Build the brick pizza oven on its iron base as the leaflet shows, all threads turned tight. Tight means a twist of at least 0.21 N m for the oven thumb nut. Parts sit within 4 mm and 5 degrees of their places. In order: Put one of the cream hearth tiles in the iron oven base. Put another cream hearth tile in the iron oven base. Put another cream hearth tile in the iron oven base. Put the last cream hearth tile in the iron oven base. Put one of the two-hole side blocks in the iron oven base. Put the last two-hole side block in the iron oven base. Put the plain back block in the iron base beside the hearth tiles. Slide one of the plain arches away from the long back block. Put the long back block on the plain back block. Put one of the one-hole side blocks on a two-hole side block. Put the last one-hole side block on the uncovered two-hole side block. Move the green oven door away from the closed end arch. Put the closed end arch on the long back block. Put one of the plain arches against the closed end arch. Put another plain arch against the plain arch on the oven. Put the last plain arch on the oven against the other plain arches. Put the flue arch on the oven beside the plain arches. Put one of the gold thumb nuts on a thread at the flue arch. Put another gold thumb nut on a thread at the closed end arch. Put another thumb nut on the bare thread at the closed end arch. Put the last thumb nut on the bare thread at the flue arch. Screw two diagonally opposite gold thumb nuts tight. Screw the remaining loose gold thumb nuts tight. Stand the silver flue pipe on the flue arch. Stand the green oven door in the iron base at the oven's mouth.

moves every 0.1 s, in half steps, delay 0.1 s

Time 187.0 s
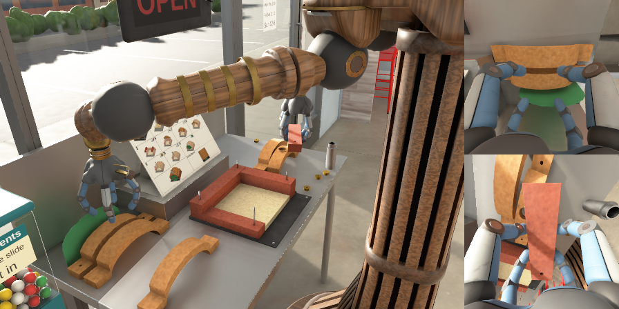C525 R557651606496600501565503424074t500453678i547502678m502547678r455498678e628530660 L400656488500600500525500403092t500556679i556500679m500444679r444500679e451550403

R431496418499466502500i480490492m493482493r520506492
R437494414499466502500
R440492411500466500500
R443494410499466502500i480489493m492482494
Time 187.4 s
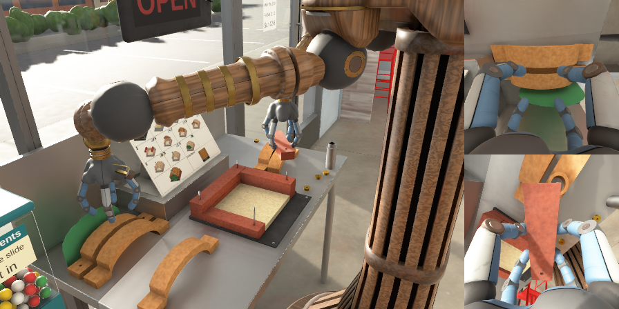C525 R541651587496600500582503443074t500453678i547501678m502547678r455498678e599537660 L401656488500600500525500403092t500556679i556500679m500444679r444500679e451550403

R445496411499466502500
R445494409497468501500i479488492
R447494410497468501500
R447494410499466502500
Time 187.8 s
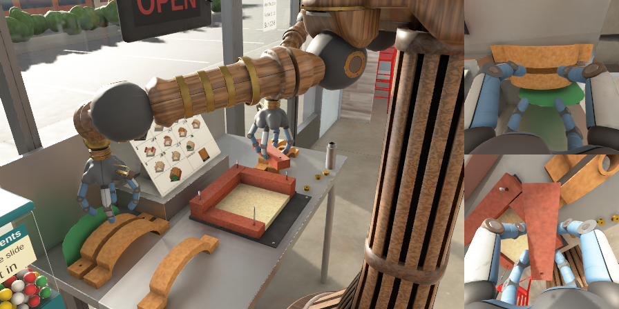C525 R530651570497600498593503463074t500453678i547501678m502547678r455498678e578541655 L400656488500600500525500403092t500556679i556500679m500444679r444500679e451550403

R448494408499466502500i479487492m491482494r520507493
R448494408499466502500
R447496410499466502500
R447496410499468502500
